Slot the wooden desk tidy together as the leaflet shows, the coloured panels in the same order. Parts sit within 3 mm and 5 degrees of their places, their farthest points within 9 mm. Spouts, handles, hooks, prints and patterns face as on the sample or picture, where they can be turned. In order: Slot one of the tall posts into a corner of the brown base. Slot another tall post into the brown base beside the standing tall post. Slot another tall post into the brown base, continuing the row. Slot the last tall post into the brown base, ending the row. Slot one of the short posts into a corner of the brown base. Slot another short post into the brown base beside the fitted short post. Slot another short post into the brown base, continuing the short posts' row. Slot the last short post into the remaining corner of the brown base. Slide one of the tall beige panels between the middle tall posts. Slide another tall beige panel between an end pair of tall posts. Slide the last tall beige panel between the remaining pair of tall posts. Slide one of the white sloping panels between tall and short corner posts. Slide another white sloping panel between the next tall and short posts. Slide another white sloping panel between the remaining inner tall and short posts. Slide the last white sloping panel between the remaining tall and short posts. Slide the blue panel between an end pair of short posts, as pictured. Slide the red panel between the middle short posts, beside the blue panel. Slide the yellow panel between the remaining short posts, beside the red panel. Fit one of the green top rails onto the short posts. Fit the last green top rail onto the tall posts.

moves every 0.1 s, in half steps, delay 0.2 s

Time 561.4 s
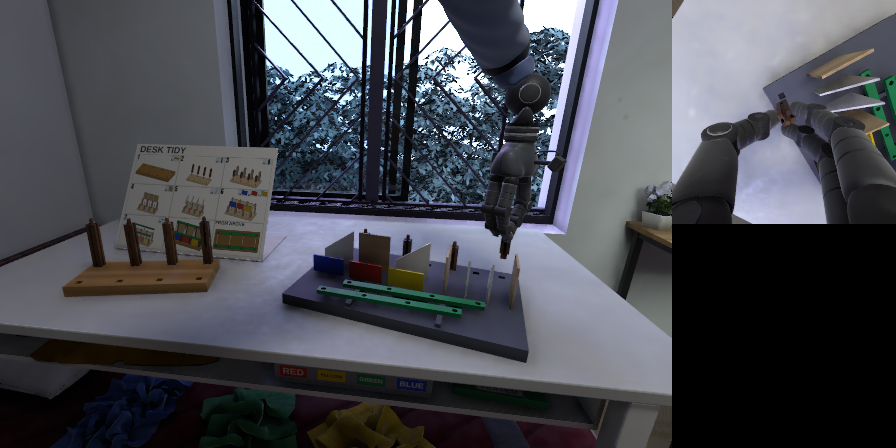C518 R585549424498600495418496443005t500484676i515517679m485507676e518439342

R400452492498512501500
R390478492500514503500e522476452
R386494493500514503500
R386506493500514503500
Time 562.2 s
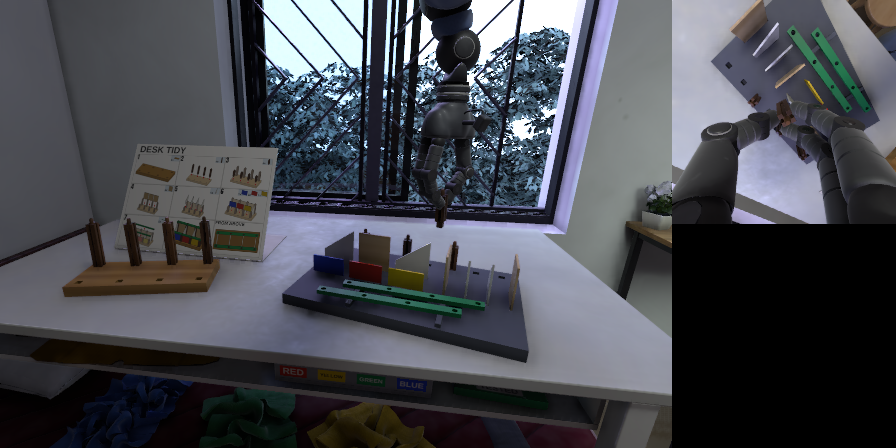C518 R545540422498600496409496458005t500484676i515517679m485507676e528428319

R384510495500514503500e494486508
R383510493500514503500e497500508
R386510494500514503500e498512510
R388510494500514503500e498514513
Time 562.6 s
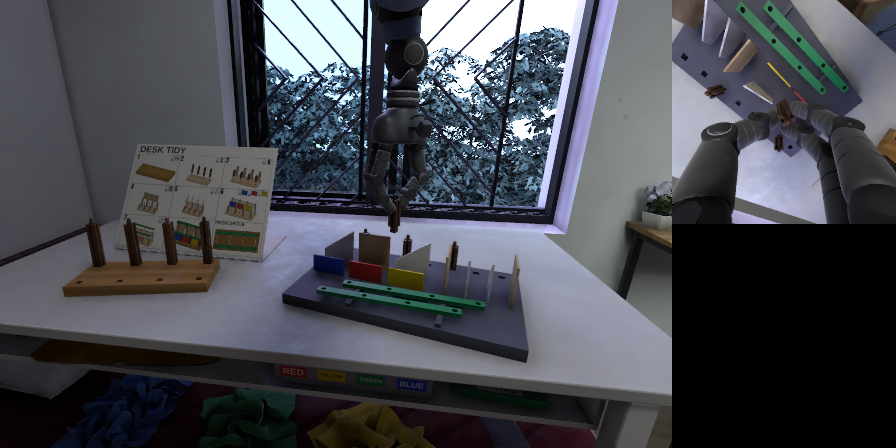C518 R519542420497600496405496470005t500484676i515517679m485507676e528425319

R388510494500514503500e496514517
R386512494500514503500e493514522
R384512495498514501500e491514526
R386508493500514500500e488514532
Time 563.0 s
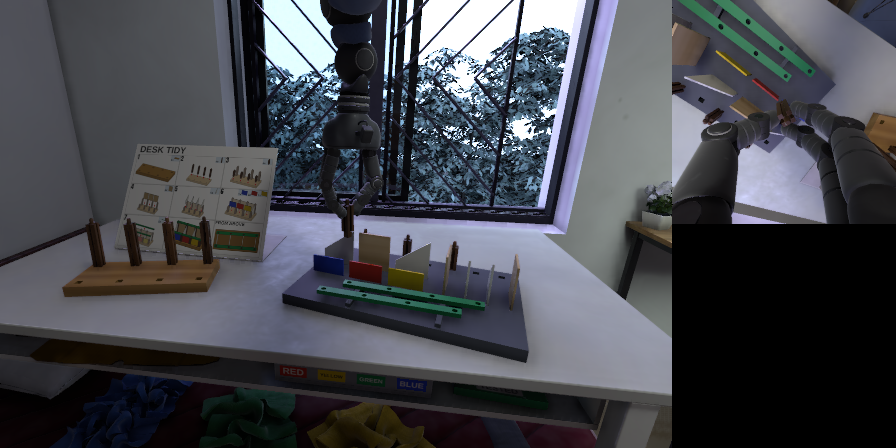C518 R495545419496600496402496480005t500484676i515517679m485507676e527426322

R387508495501514502500e486514533
R388510494500514503500e485512534
R387510492500516503500
R386508493498516501500
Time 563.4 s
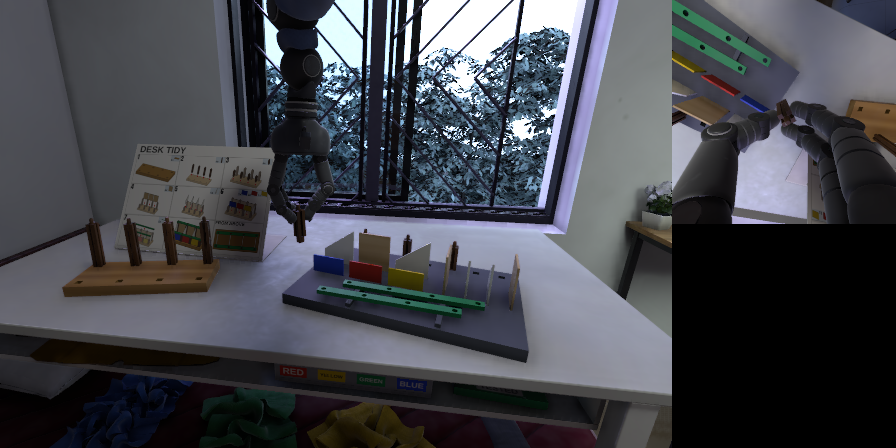C518 R475548418496600497401496489005t500484676i515517679m485507676e524428329

R388510494498514501500
R387510495501514502500e469516553
R386510493501514502500e470508550
R387508492501514502500
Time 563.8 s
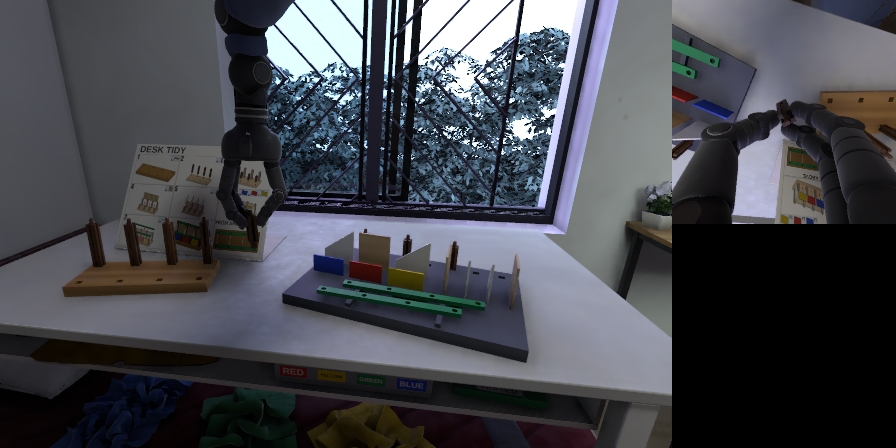C518 R451550416496600497400496500005t500484676i515517679m485507676e518431340

R387508492498514501500
R386508493498514501500
R386510493500514500500e450516565
R388510494501514502500e448516562
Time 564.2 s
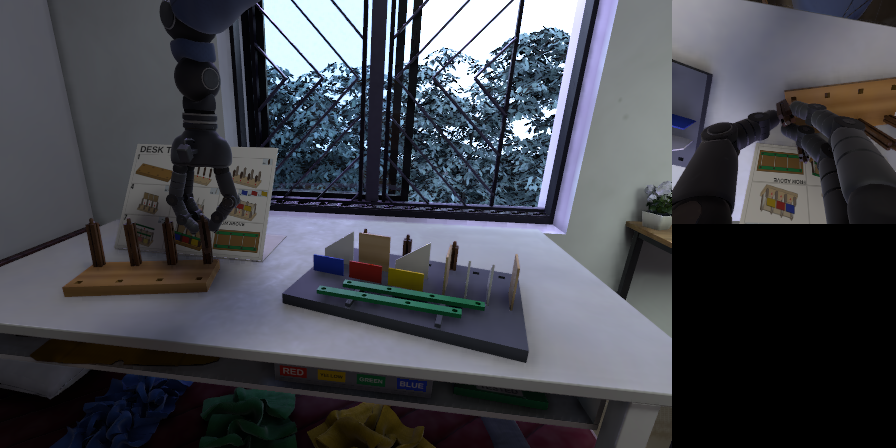C518 R428553415495600497401496510005t500484676i515517679m485507676e509433353

R388510494501514502500e445520561
R387510492500514503500e443524560
R386510493498514501500e438520562
R388512494500514500500e432516562
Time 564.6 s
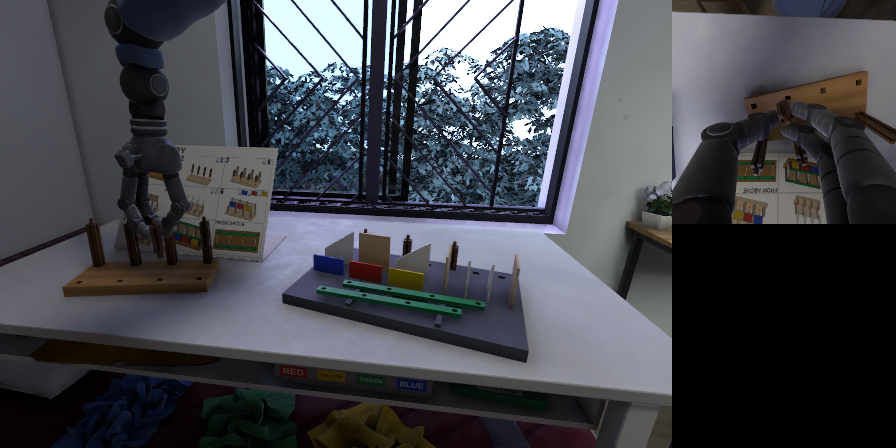C518 R402556414495600498403495522005t500484676i515517679m485507676e496436367

R388514494500514500500e418492564
R397518491501512502500e421488555
R411520495501510502500e433504545
R432526495501508502500
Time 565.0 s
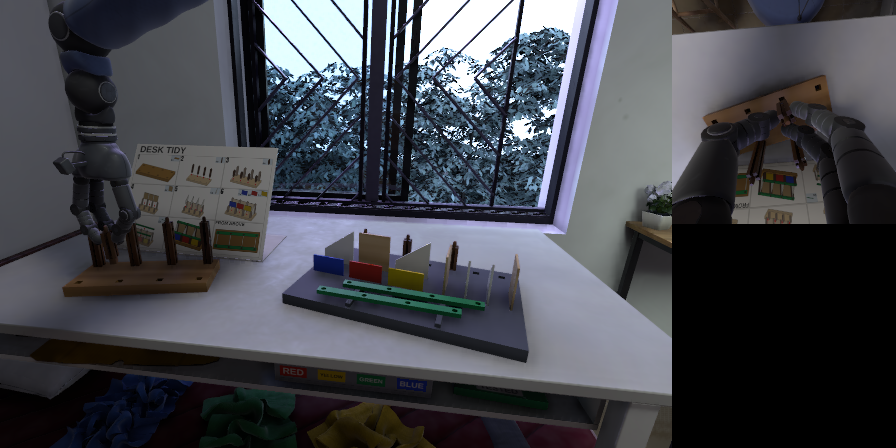C518 R379559412495600499405496532005t500484676i515517679m485507676e479435381

R452528497500506500500
R473522497500504500500
R486516496
R496508498
